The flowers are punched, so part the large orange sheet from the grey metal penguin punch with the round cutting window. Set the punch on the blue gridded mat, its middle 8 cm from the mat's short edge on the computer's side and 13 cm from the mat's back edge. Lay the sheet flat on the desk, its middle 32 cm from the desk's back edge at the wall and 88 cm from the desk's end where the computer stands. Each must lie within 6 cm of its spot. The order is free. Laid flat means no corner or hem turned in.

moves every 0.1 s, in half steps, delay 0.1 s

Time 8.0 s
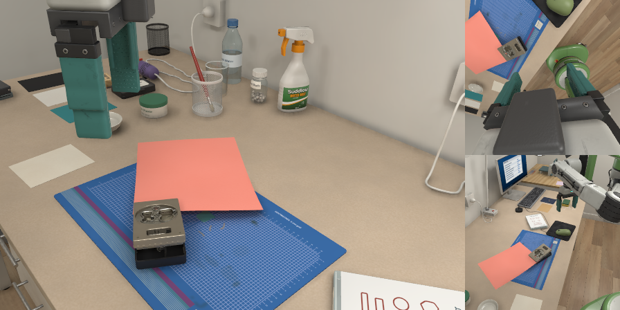C531 R467547342500600500495500400094e387499355

hold
R503500503
R512502515499496496500
R524506534502488488500
R538512560502480482500
R549518585502472475500
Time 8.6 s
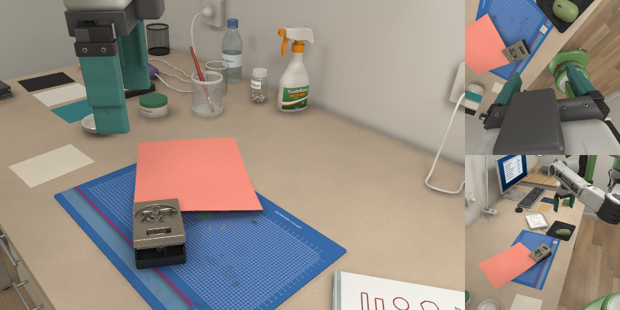C531 R472549349508600501503501400094e387503356

R553526610504466472500
R549538632506460470500
R541550650506454470500
R526566662507450473500
R508584664508448477500e508596494
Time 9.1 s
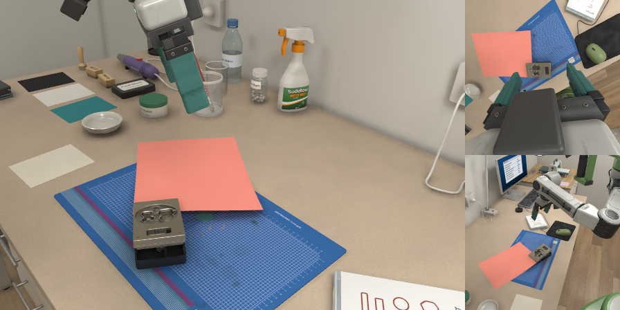C531 R483559381529595511536500407094e387518357

R490600657507450481500
R473614643506452487500
R461624624506454494500
R452624600505460498500
R450616576504468501500
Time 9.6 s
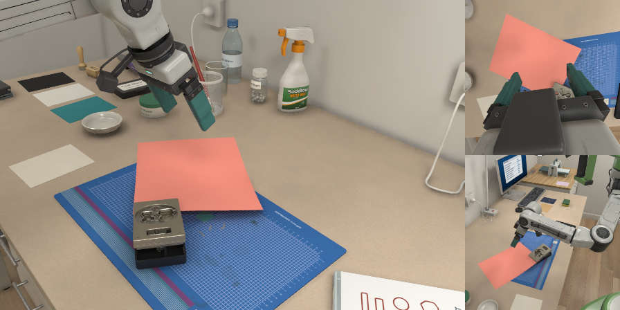C531 R477588419531591529572497431094e391541355

R454602554503474503500
R464580536503480503500
R474552521503488503500e508532490
R487526508501494503500
hold
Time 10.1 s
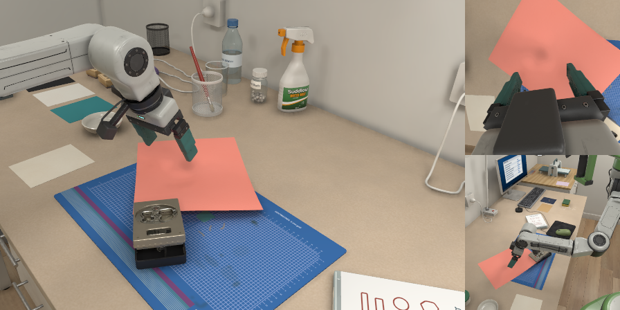C531 R467610430523591535584500446094e395554351

hold
hold
hold
R504518499
R507538498
R505550498500502500500
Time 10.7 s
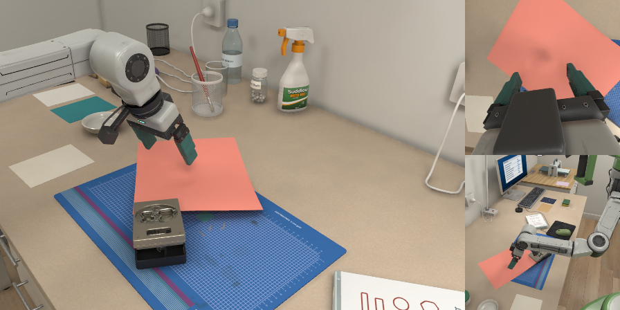C531 R468614430523591535584500446094e396556351

R501550498
R501542498
R501530498
R500518500
R500510500
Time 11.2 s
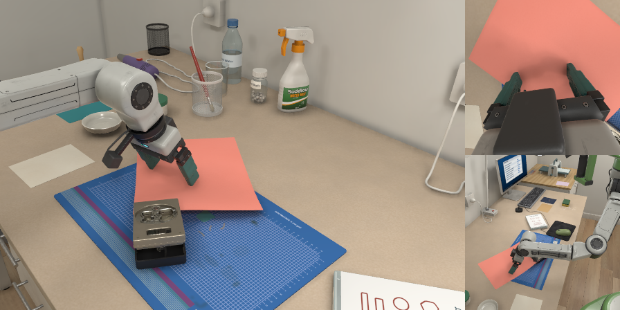C531 R468623429523591535583500445094e398561349

R500508500
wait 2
R497508516e507494509
R494506534e517488517
R493506551
R495504557500498500500
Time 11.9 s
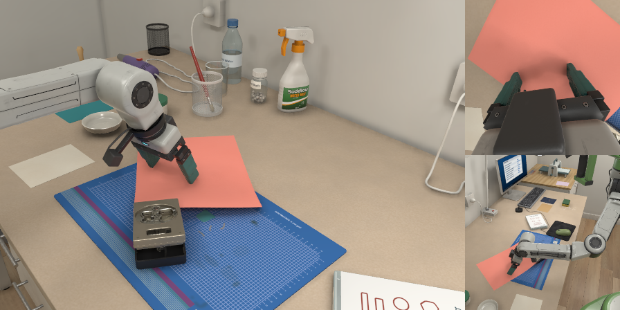C531 R468623434523591535583500445094e401558352

R511504559500496500500
R532504560501494498500
R556504551501492498500
R573504540500490500500
R585506530500488500500
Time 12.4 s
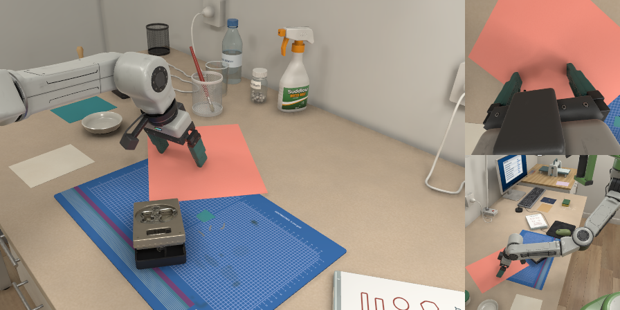C531 R475623449521591536586500449094e420554361

R588506520501486498500
R592506504501484498500e586482513
R593508484501482498500e573486509
R589506463499482497500
R584504447498482499500
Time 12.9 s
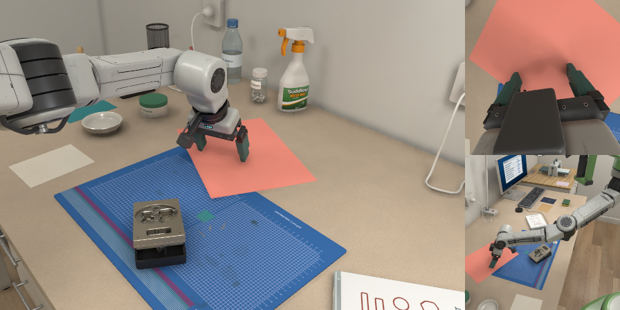C531 R498624450516590540593500462094e440550364

R579504437500482500500
R577504431500482500500
R574504428498482499500
R574504428498482499500e539498497
R574504428500482500500
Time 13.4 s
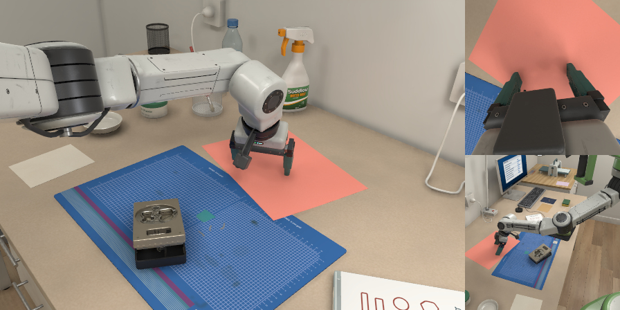C531 R519624434509590541598500478094e448550364

R574504428500482500500
R574504428498482499500
R571504431498482499500
R558504442498484499500
R546504454498488499500
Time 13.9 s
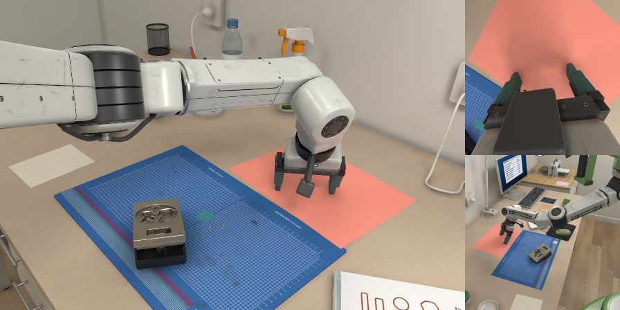C531 R536624418503590543600500493094e460550361

R530504470
R517504483500496500500
Re509494499
R501504496
hold
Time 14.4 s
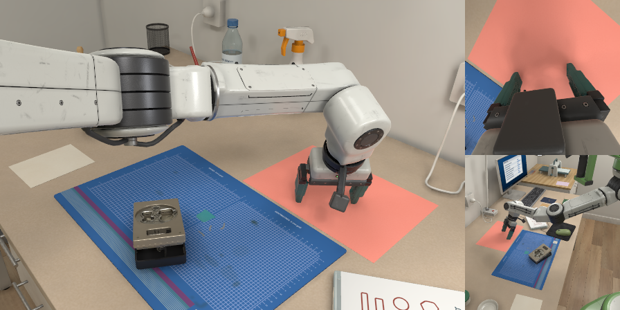C531 R543624412500590543600500499094e467550359

R501504498
R501500498
R499482497
R494458498498500499500
R481432493496498499500
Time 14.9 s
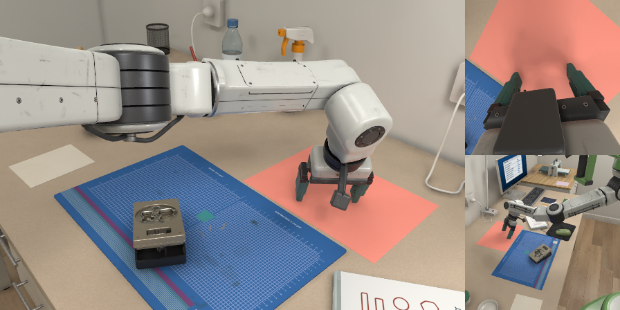C531 R543621411500591542600500499094e467549360

R465424486494498500500
R440434479489496500500e429478526
R419450472487492500500e414486523
R402468464483490500500e404502515
R397482462483490500500e401512506
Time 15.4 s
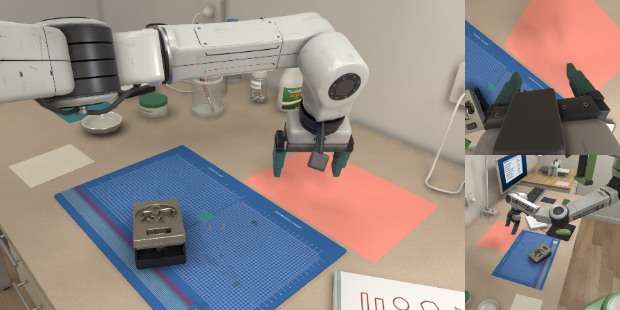C531 R526604404499594533600499504094e446544366

R395488461481492500500e399514499
R396488459481492500500e399512492
R394490459481490500500e403516485
R394488459481490500500e404514479
R395488461481490500500e405516473
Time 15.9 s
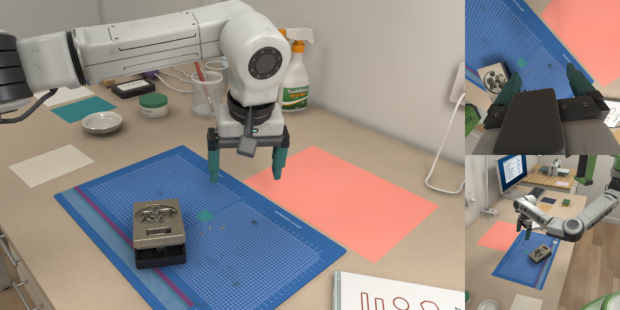C531 R500601395498598520599499512094e424547364

R395488461482490498500e407514468
R397494460482490498500e408514461
R401502461482492498500e415516458
R422516469485494499500e434520460
R444526478490496499500
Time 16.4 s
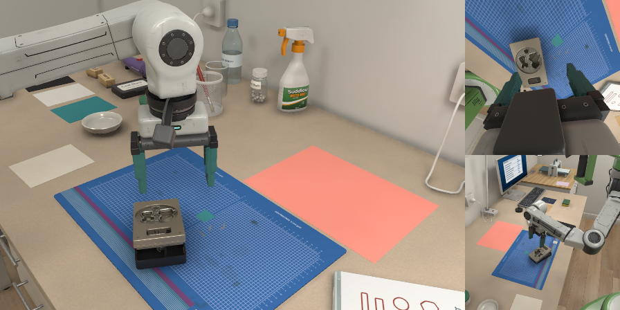C531 R472601384500600503598499520094e396553353

R469522487494496500500
R484514492
hold
R497502501
hold
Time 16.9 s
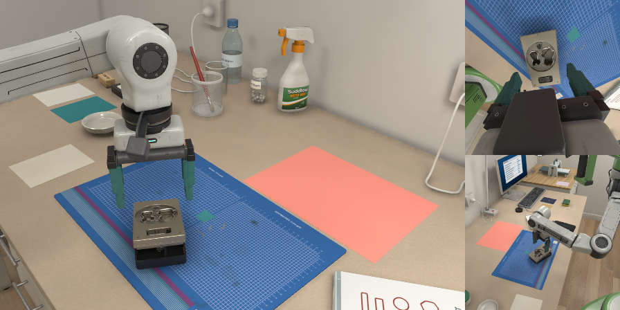C531 R468604382500600500598500522094e392555349

R500500500
R501502498
R501520498
R502538501500502500500
R502552501
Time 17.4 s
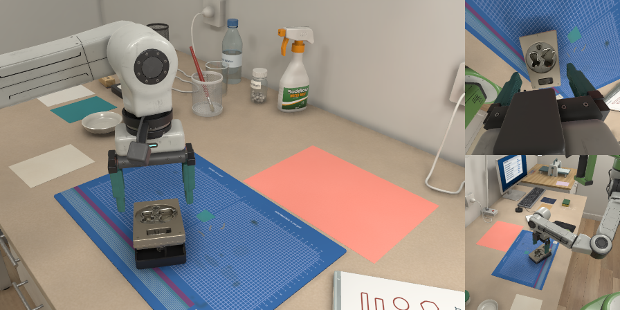C531 R468607382500600500598500522094e392556349

R500558500
R500546500e501516490
R500530500
R500514500
hold
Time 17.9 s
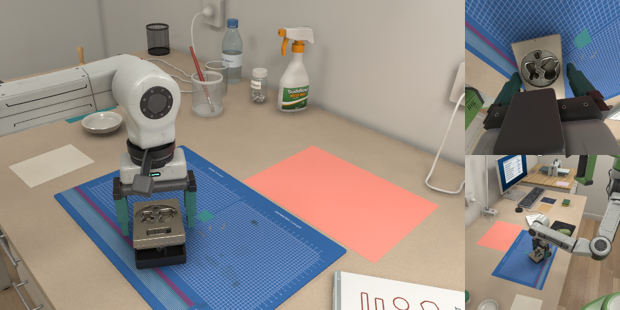C531 R468619382500600500598500521094e393561346

hold
R498498499500500500472
hold
hold
hold
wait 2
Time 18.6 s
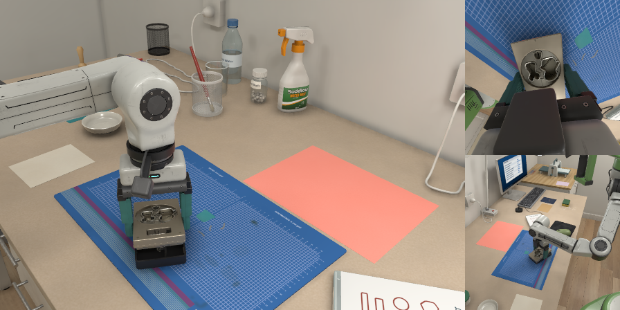C531 R468619382500600500598500521078e393561346

hold
hold
R504478499
R514456496
R543454487
R574466477e553490536
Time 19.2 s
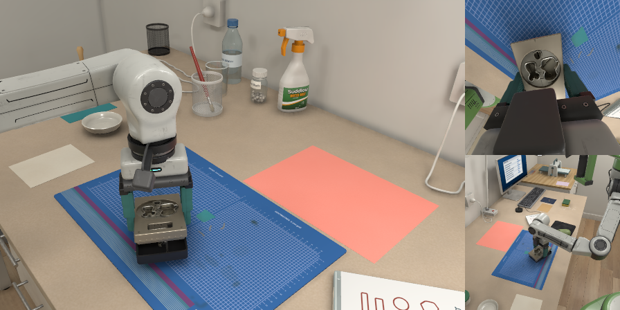C531 R470613381500600500598500521078e396559349

R593482471e572498538
R600492469e580502532
R600498467e584506527
R597500470e583504523
R581510475e571506514
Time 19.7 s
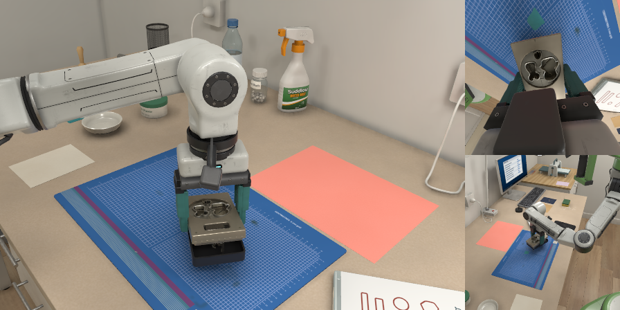C531 R496611374500600500598500521078e418560358

R562514481e553506506
R537512490e532506500
R518508496e515504499
R507504498e504502499
hold
